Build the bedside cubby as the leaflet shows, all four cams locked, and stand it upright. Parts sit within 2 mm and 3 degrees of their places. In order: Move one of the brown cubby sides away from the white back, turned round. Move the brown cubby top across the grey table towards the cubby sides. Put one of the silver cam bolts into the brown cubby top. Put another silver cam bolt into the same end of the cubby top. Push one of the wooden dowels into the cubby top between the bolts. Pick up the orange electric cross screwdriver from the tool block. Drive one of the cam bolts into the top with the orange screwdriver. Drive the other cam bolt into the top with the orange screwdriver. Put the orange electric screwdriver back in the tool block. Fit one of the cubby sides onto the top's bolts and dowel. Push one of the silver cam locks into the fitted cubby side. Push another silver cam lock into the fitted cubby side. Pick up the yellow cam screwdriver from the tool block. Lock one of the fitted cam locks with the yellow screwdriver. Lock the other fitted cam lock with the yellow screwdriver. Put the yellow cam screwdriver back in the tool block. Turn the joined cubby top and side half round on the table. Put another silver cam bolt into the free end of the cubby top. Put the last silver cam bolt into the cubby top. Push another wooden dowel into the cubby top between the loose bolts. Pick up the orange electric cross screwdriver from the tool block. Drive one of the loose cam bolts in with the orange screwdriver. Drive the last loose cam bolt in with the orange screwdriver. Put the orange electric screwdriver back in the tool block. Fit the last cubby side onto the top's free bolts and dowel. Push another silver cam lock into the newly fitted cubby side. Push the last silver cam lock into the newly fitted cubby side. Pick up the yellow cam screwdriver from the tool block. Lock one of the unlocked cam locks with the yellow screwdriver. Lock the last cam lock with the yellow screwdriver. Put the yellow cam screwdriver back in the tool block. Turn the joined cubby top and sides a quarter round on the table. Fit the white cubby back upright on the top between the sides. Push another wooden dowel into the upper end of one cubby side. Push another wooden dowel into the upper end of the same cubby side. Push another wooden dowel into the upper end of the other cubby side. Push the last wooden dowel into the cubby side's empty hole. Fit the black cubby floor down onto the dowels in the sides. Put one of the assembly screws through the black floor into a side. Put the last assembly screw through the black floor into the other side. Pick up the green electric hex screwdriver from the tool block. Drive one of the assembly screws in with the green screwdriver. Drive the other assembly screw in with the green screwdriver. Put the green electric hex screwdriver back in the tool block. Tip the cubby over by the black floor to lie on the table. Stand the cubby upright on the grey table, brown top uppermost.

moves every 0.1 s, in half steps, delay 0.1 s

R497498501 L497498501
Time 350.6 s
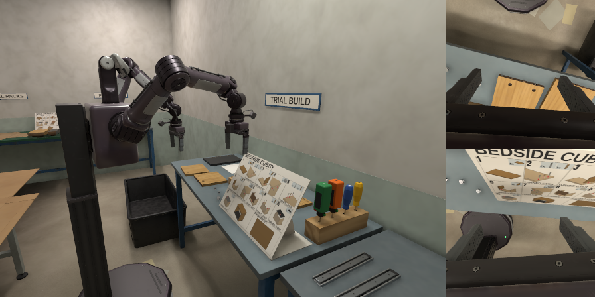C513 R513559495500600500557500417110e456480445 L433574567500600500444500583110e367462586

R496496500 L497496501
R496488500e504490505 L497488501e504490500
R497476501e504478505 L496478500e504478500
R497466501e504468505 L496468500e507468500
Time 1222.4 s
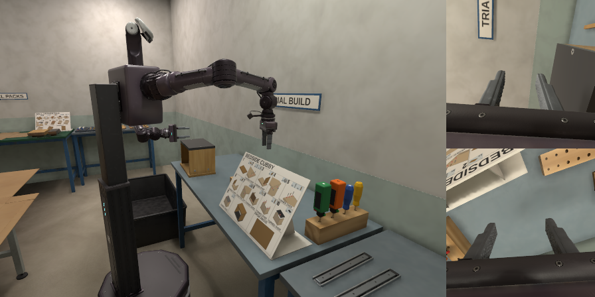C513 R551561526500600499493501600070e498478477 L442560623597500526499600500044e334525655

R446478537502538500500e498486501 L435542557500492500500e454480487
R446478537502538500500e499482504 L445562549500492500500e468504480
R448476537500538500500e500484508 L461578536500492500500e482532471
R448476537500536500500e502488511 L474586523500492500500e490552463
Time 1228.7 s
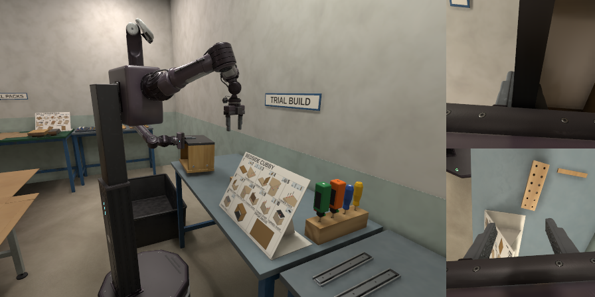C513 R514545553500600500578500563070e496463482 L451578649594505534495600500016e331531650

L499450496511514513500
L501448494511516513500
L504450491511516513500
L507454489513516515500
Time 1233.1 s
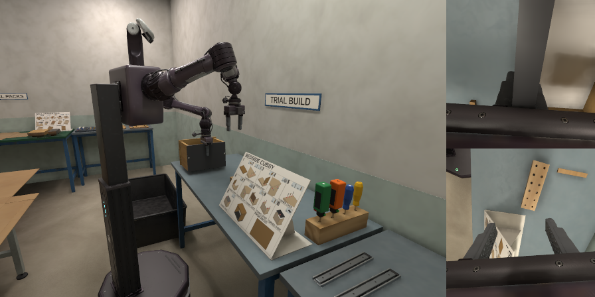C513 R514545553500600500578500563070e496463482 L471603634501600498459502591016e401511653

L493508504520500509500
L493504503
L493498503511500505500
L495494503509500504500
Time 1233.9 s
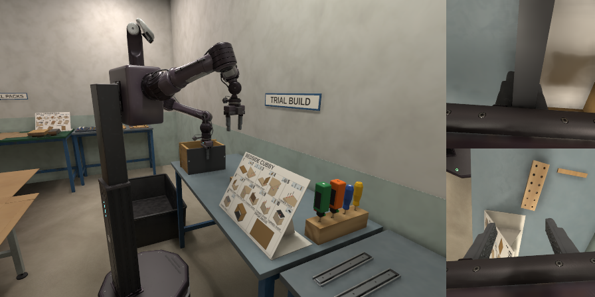C513 R514545553500600500578500563070e496463482 L471609634501600500460501591016e403513651

L496488499507500504500
hold
L496490501508500502500
hold
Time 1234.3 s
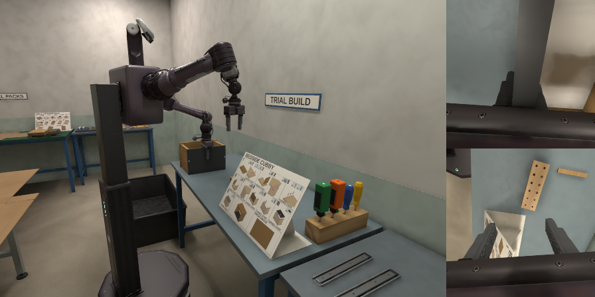C513 R514545553500600500578500563070e496463482 L471609634501600499459501591016e403514650

hold
L496488501
hold
hold
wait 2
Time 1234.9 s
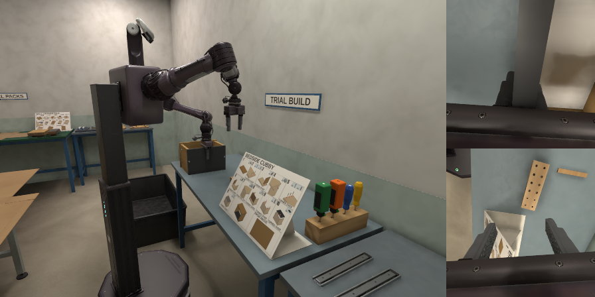C513 R514545553500600500578500563070e496463482 L471609634501600499459501591016e403514650

hold
L495500503497500497528
hold
hold
L496504501
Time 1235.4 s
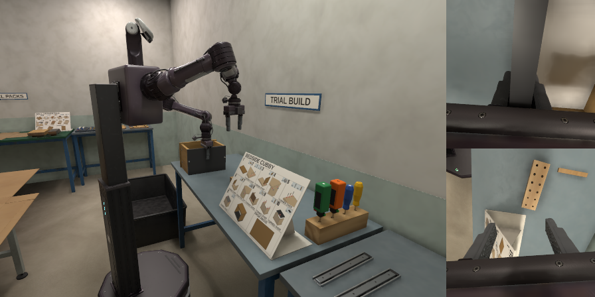C513 R514545552500600500578500563070e496463482 L471609634502600498460502592030e403514651

hold
hold
L495496497
L495484497
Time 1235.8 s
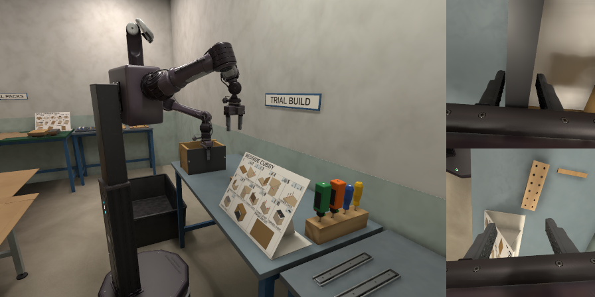C513 R514545553500600500578500563070e496463482 L471609634502600498459503591044e402514651

L496472499e507482504
L498458501
L496444501
L496440501e506460510
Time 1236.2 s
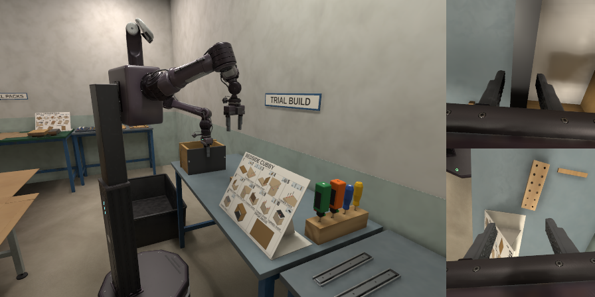C513 R514545553500600500578500563070e496463482 L471602634502600498459503591044e402511653

L496440499e508444510
L496438499e508440508
L496442499e509440504
L498452501e510448500
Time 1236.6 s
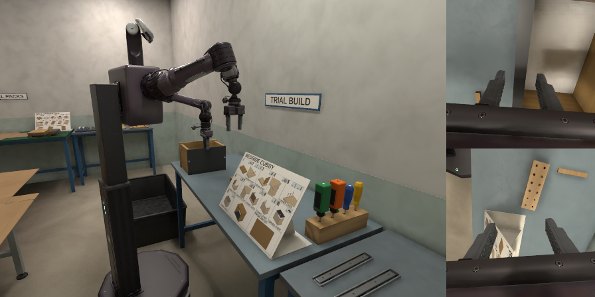C513 R514545553500600500578500563070e496463482 L471589634502600498459503591044e402500656

L498466501e509460498
L496482499
hold
hold
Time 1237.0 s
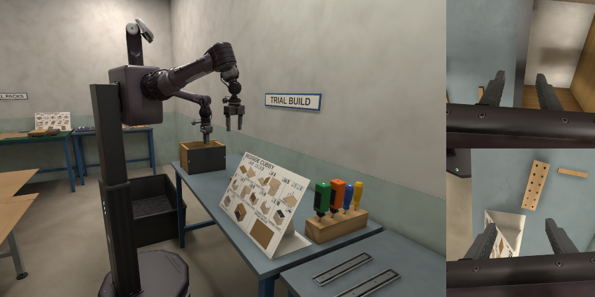C513 R514545553500600500578500563070e496463482 L471583634502600498459503591044e403491656

hold
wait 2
B498493500
B495482501
B492470501
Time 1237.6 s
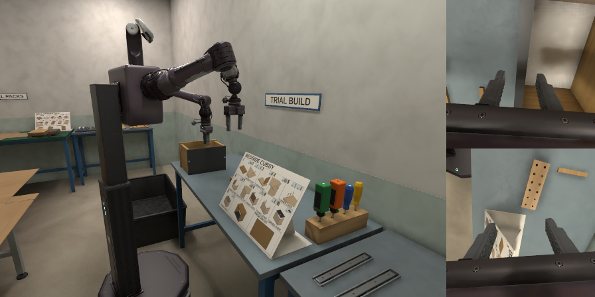C513 R514545552500600500578500563070e497463481 L471583633502600498460503591044e403491655

B489460501
B487453500
B486450501
B487451501
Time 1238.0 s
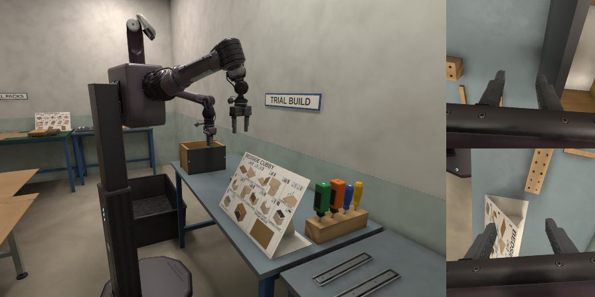C513 R522545534500600500578500563070e504463466 L479583615502600498459503591044e410491640

B488456501
B491464501
L494500509 B493475501
B496487500
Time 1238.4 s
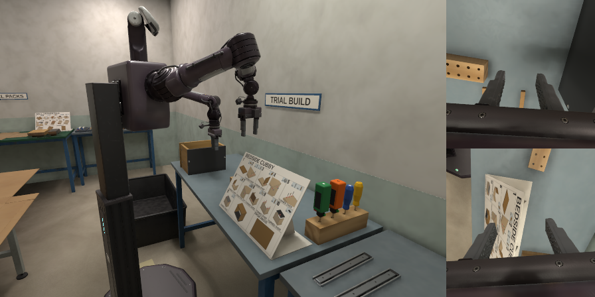C513 R531545517500600500577500563070e513462448 L487583597502600498459502591044e417491621

hold
hold
hold
hold
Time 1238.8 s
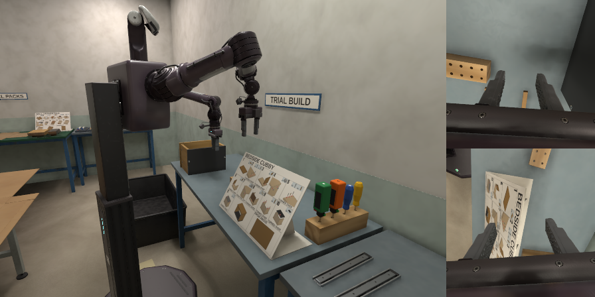C513 R530545516500600500577500563070e514462445 L487583597502600498459503591044e418491618

hold
hold
hold
hold
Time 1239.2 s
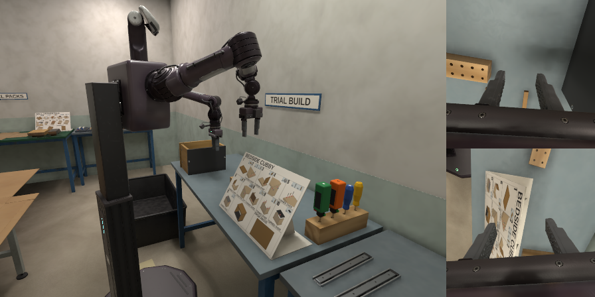C513 R531545515500600500578500563070e514463445 L488583596502600498459502591044e419491618

hold
R496498501 L487498521e497490505
L480496540e486478513
L470494563e471482518
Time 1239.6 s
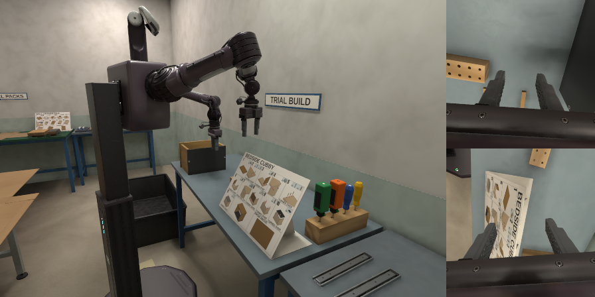C513 R531545515500600500578500563070e514463445 L486583599502600498459503591044e418490619

L462494581e462486522
L455496592
L457494592502500500500
L457494590
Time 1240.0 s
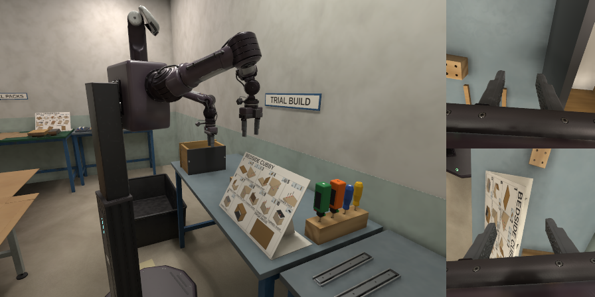C513 R531545515500600500578500563070e514463444 L478582617502600498459503591044e409486624

L458494587
L458494589
L458494589e480492507
L458494589501500502500
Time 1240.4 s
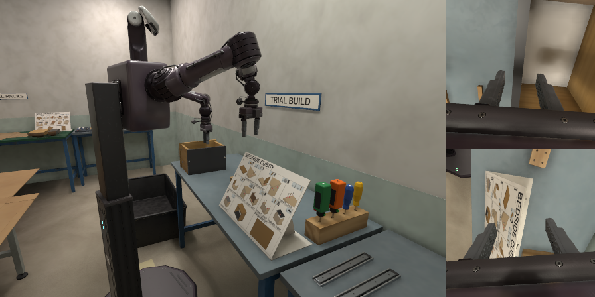C513 R531545515500600500578500563070e514463444 L470581637502600499459502591044e400486627

L458494589
L458496587
L460494589
L458494589
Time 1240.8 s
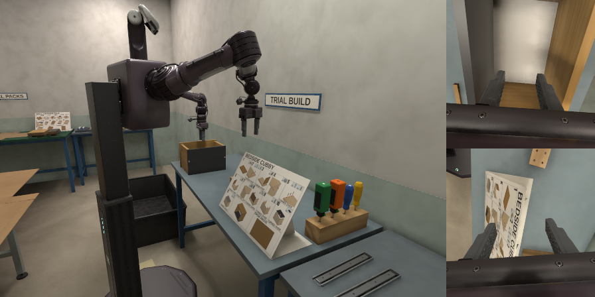C513 R531545516500600500578500563070e514462445 L461580657501600499459501591044e397484628

L459494585502500500500
L467494568
L476496546
L487496521
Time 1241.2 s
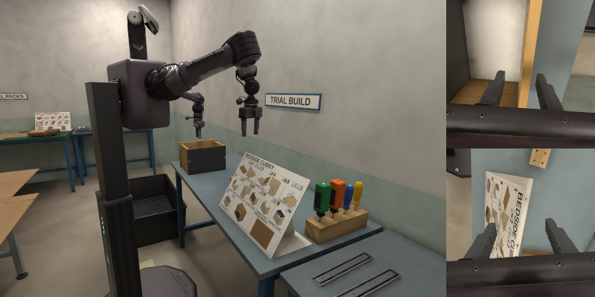C513 R531545516500600500578500563070e514462444 L453579674500600499459501591044e399486628

hold
hold
L497498497
hold
L497502497
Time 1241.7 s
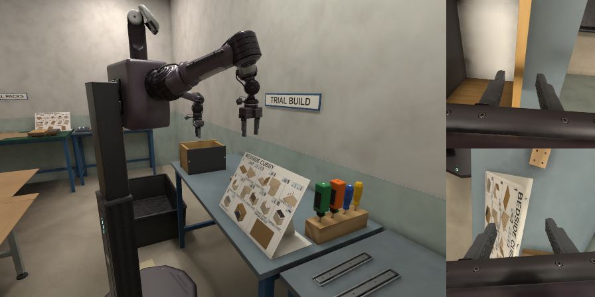C513 R531545515500600500578500563070e514462444 L453579676500600500459500591044e400486628

L498510493
L500520492
L498534493502500500500
L497546495
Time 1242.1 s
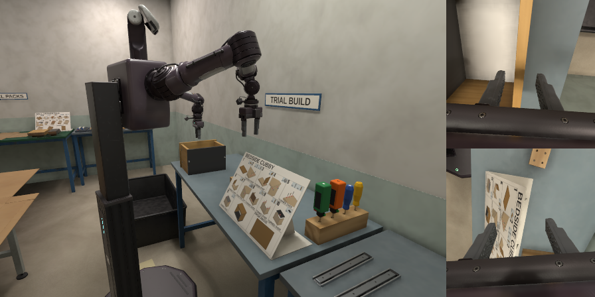C513 R531545516500600500578500563070e514462444 L453583676500600500459500591044e401489627

L497550495
L499550496
L497550497
L497550497
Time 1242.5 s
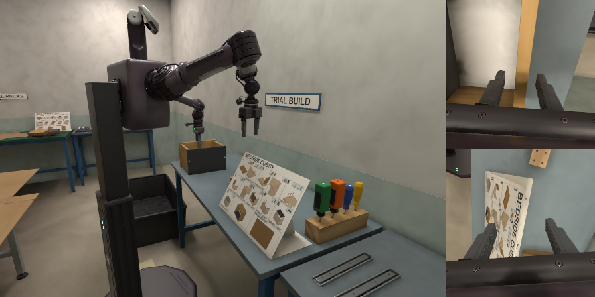C513 R531545516500600500578500563070e514462444 L453593676500600500459500591044e403494626

L497548497
L497546495
L497536495
L497522497
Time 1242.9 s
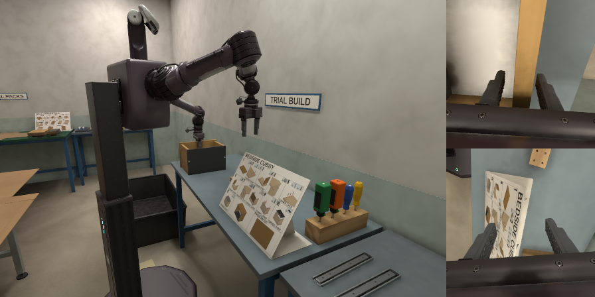C513 R531545516500600500578500563070e514462444 L453604676500600500459500591044e409503622

L497508497
hold
hold
L495496495500500500460
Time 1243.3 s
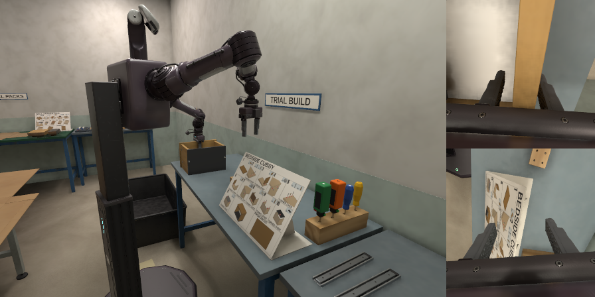C513 R531545516500600500578500563070e514462444 L453607676500600500459500591044e411506620

L495496495500500500460
L495496495500500500460
hold
L495498495500500500469
hold
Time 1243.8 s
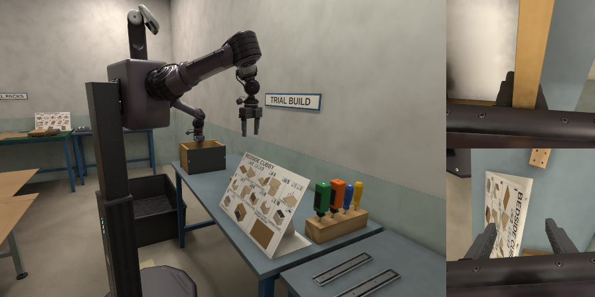C513 R531545516500600500578500563070e514462444 L453607676500600500459500591016e411506620

hold
hold
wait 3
L495484495
L495468495
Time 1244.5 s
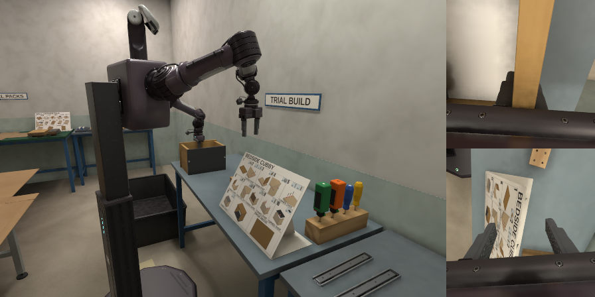C513 R531545516500600500578500563070e514462445 L453607676500600500459500591016e412506620

L495456497
L494450492
L496458485
L496458483
